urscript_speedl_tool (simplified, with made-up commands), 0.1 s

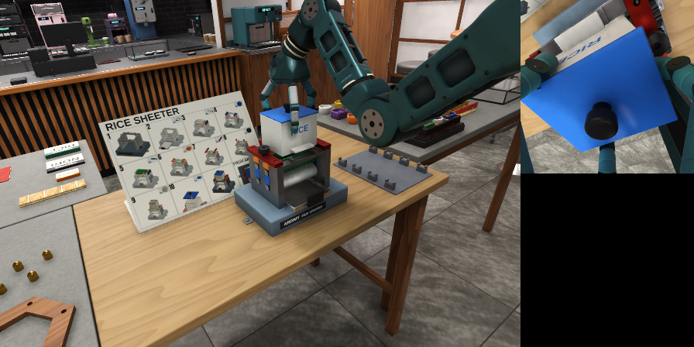R 57 264 747, 0 100 0, 89 0 -45, 97, tips 0 -61 153, 46 27 152, -49 28 152. Base. Camera 1311, -3 48 87, 100 7 0

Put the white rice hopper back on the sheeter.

speedl(in_tool([0.000, 0.000, 0.000, 0.00, 0.00, 0.00]), a=5)
rq_move(113)
set_thumb([0.000, 0.000, 0.000])
set_index([0.000, 0.000, 0.000])
set_middle([0.000, 0.000, 0.000])
set_base([0.000, 0.000, 0.00])
